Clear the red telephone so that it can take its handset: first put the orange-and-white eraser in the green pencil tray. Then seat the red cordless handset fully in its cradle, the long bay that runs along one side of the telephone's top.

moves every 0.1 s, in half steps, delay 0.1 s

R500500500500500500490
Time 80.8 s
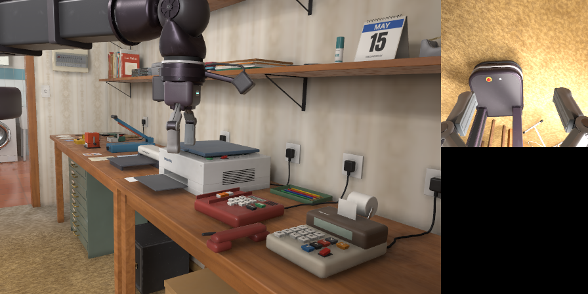C509 R484519379501600500482500402070e462470391

R504500515499498498500
R508500541499494496480
R512500566499488496500
R514500582500486493487
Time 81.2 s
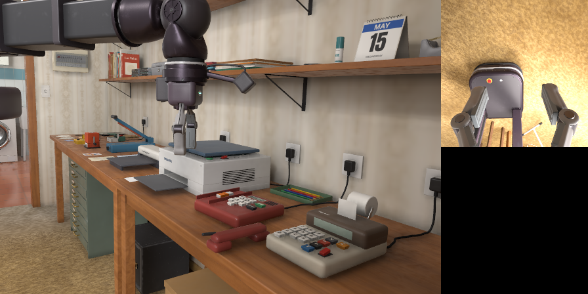C509 R486519385502600500485500401049e462470395

R517500590500486493500
R517498592500484493483
R518498594501484492500
R517500595501486492500
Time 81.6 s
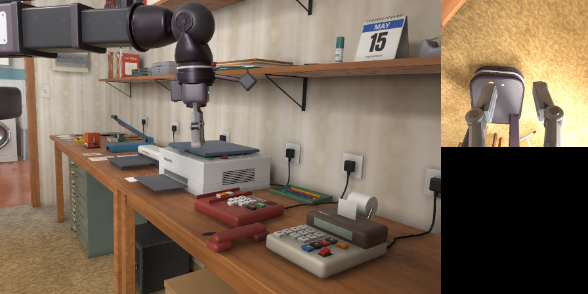C509 R489518405508600500497500400030e462470412

R517500595501486492500
R517498595501484492500
R517496595501484492500
R518496597501484492500
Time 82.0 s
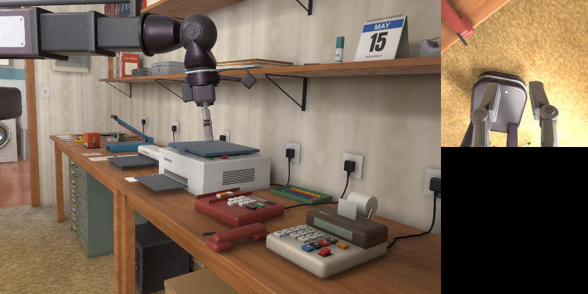C509 R493518426514599501508500400028e462470429

R518498597501486492500
R516498598502486493500
R516498598502484493500
R516496598503484490500
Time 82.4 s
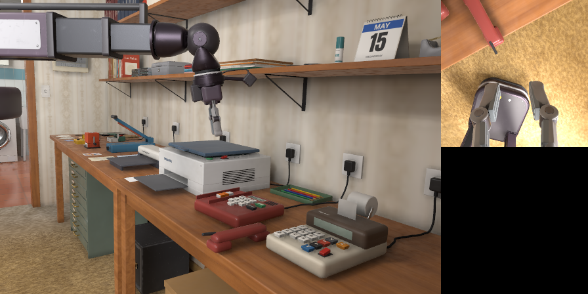C509 R497518448519598504519500402028e463470447

R516496601504484492500
R514496602502484493500
R514496602502486493500
R514496602504486492500
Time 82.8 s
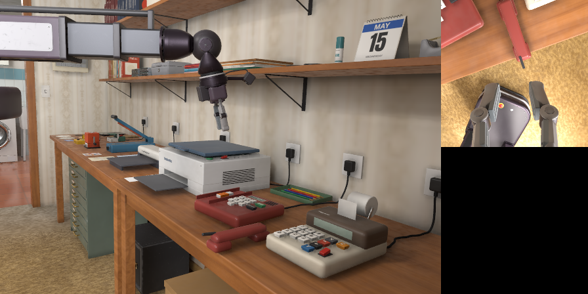C509 R500517470524597507531500405028e464470464

R514496602504484492500
R514496602504484492500
R513496603504484492500
R511496604505484494500
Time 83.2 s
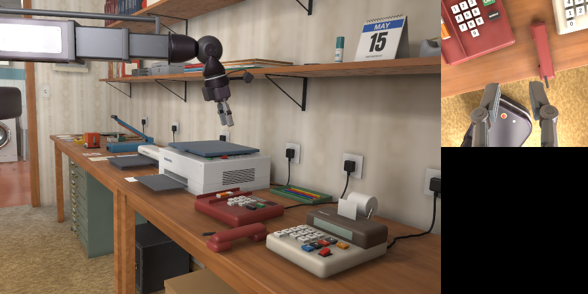C509 R504516493529595513541500409028e465470481

R512496606505484494500
R512496606505486494500
R511496604505486494500
R509494606505484494500
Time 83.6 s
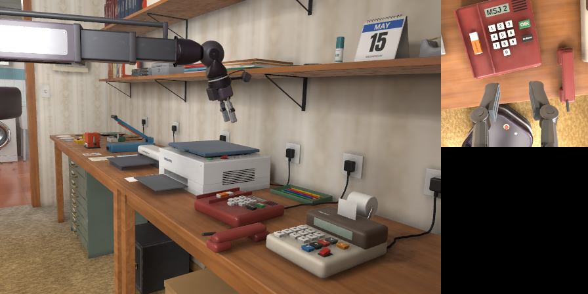C509 R506515516531593519551500414028e466470499

R508494607507484492500
R508494607507484492500
R507496592505486494500
R506496571504490495500
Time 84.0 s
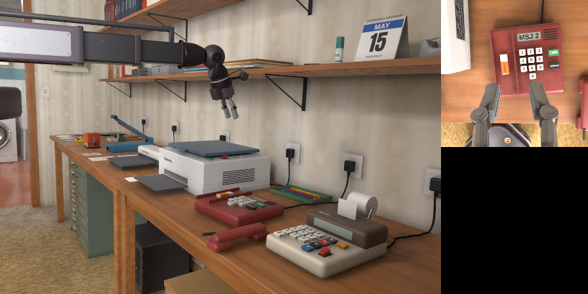C509 R508514539533591526561500421028e468470516

R501496542
R500498517
hold
hold
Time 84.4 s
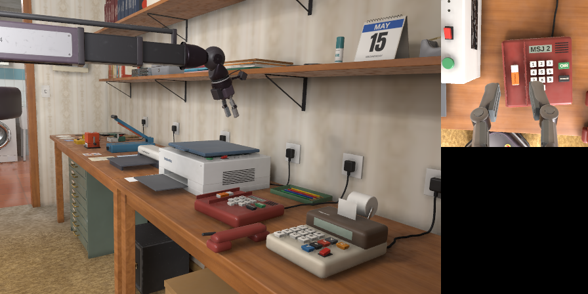C509 R508514547534590528564500423028e469470524

R500498497500498500500
hold
R500500500
R500506500e500506500
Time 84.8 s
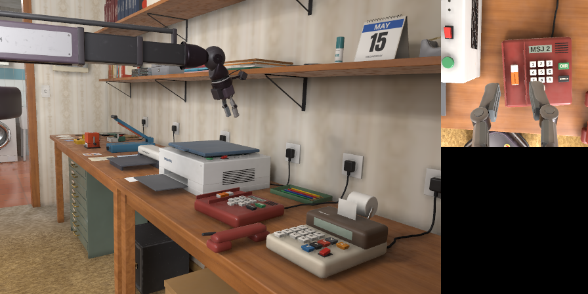C509 R509513547534590528564500423028e469470524

R500514500e500516500
R500524500e500526500
R500534500e500534500
R500542500e500540500
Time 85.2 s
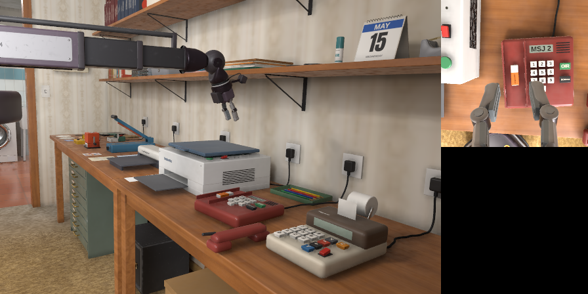C509 R508517547534590528564500423028e469473524

R500550500e503544500
R500556500e505544504
R500556500e504544502
R500554500e503544500
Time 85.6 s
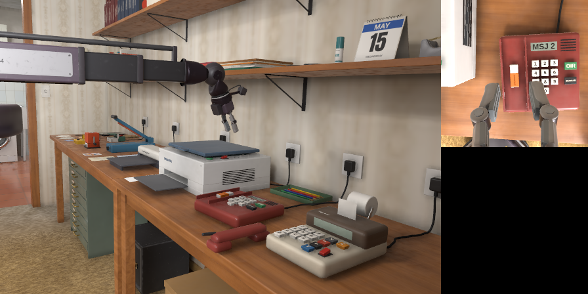C509 R508528547533590527564500423028e469482524

R500552500e502544499
R500554500e503544500
R500554500e503544500
R500554500e502544499
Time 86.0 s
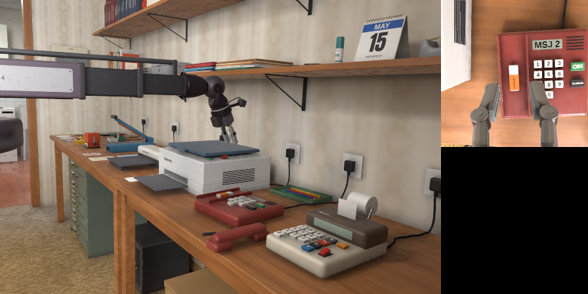C509 R508538547533590527564500423028e469492524

R500554500e502544499
R500554500e502544499
R502552499e500544500
R502556499e503544500
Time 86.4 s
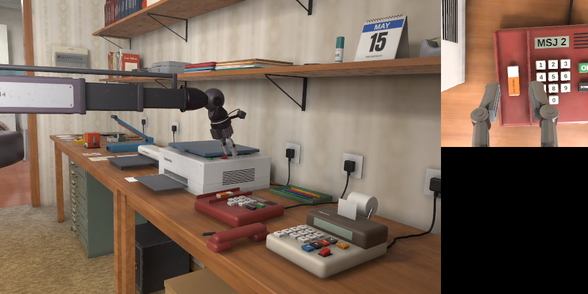C509 R508548547533590527564500423028e469502524

R500554500e500544500
R500556500e500544500
R500552500e500544500
R500554500e500544500
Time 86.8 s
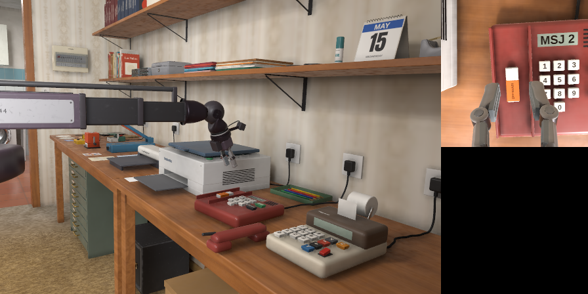C509 R509558547533591527564500423028e469512524

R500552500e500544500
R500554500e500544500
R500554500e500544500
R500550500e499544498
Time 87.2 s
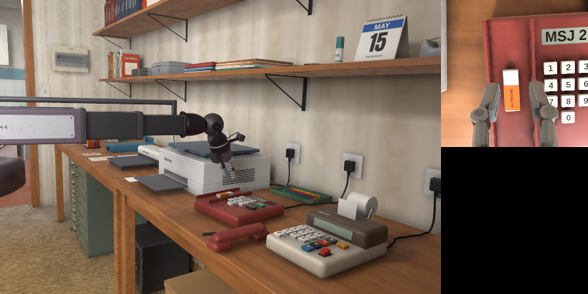C509 R509568547533590527564500423028e469522524

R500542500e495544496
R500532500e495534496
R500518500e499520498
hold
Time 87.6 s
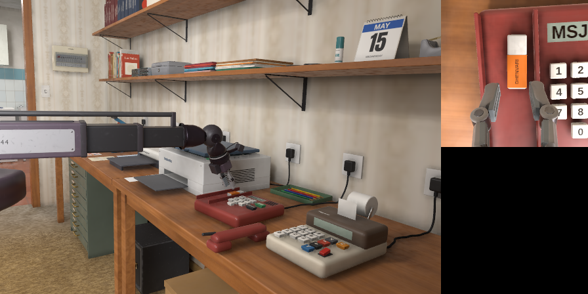C509 R509576547534590528564500423028e469531524

hold
hold
hold
R498502507500490503511
R494506515496480505521
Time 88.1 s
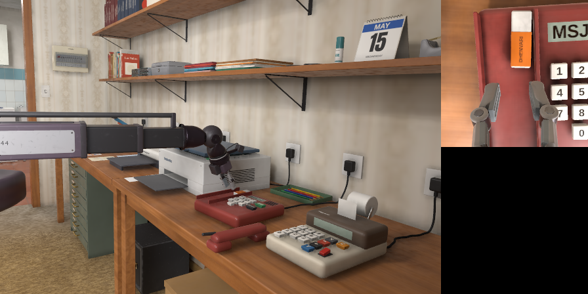C509 R508576547533590529565500424028e469532524

R492508519492472506500
R490508520490468507521
R490508517489466508500
R492508513489464508515
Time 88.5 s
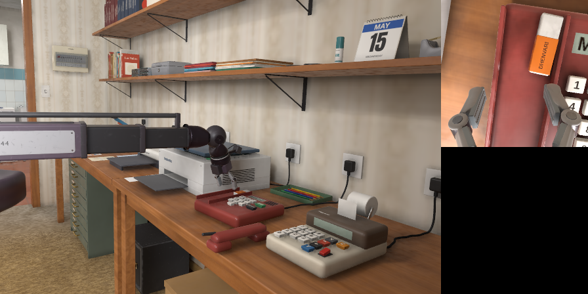C509 R507578551523593529580500440059e472532527

R494506512489464508500
R496506511488464507500
R497506510489464506500
R499506506488466504500
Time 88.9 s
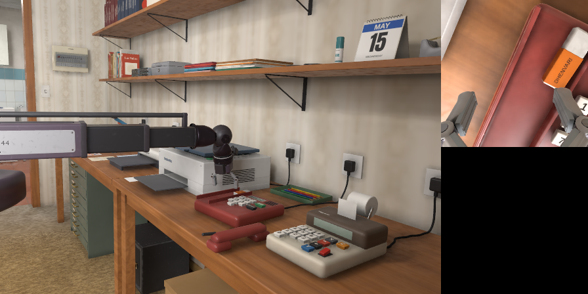C509 R505579554510596525593500464070e477532531

R502504503487466502500
R506504501487464502500
R509504498487464502500
R510504500487466502500
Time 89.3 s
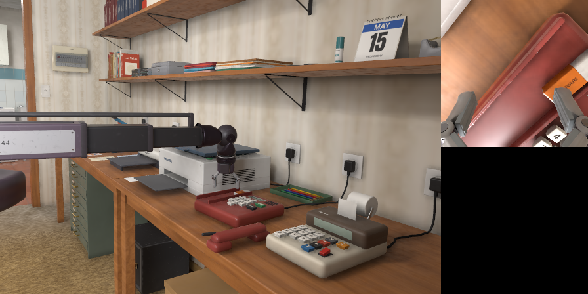C509 R506580554502598517600500491070e481532535

R513502500487466500500
R516502498487466500500
R520500497486466498500
R523500498488464497500
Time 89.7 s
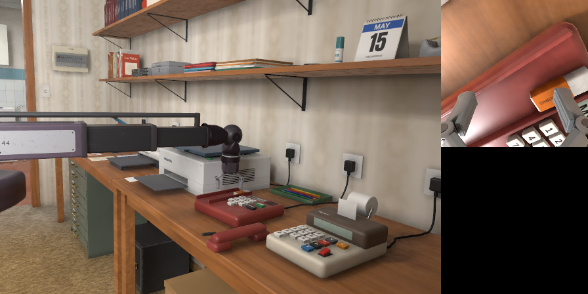C509 R509581554499600507599500517070e486532539

R524500499488464497500
R527500500486466495500
R531500502488466494500
R532500503490466493500
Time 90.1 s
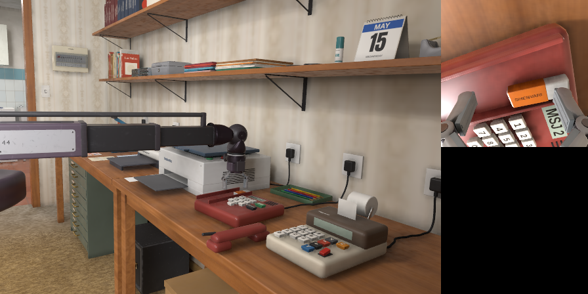C509 R515581554501600498591500542070e491532544

R528500504491472494500
R520498503493480498500
R510498500496490498500
hold
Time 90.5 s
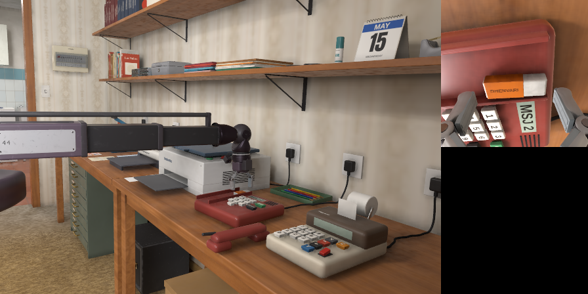C509 R520581554505600492581501559070e495532547

hold
R500502500
R500510500e500510500
R500520500e500520500
R500522500e500522500
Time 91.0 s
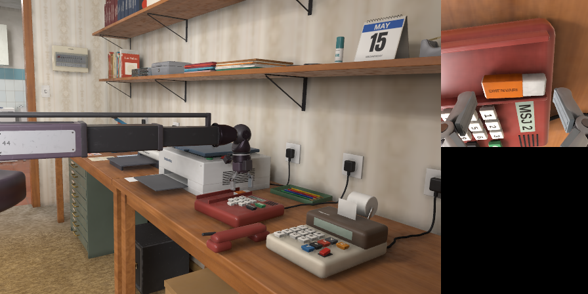C509 R520581554506600492581500559070e495533548

R500514500e500514500
hold
hold
R500500500500500500460
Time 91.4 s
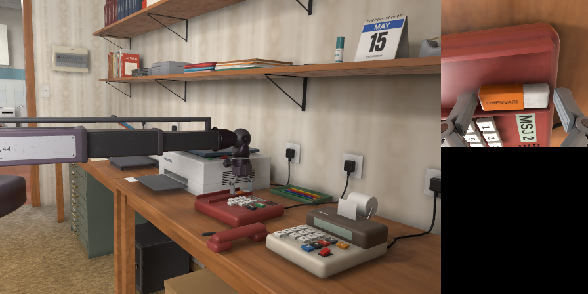C509 R520585554506600492581500559070e495536548

R500500500500500500460
R500500500500500500460
R500500500500500500460
R500500500500500500490
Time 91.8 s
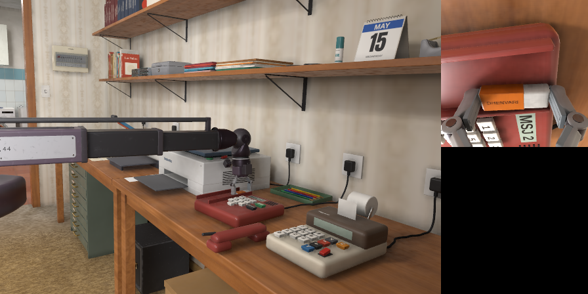C509 R520585554506600492581500559061e495536548

R500500500500500500490
R500500500500500500490
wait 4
R500498500
R500488500e500486500
R500472500e500472500
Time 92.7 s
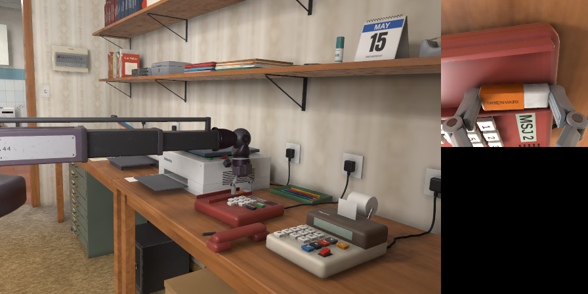C509 R520584554506600492581500559061e495536548

R500464500e500466500
R500470500e500472500
hold
hold
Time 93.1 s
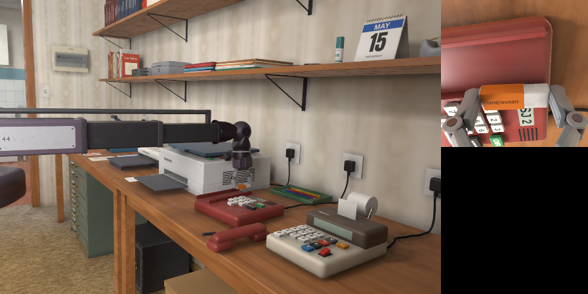C509 R520578554506600492581500559061e495530548

hold
R516500511504508502500
R532500523508518504500
R547500532509528506500
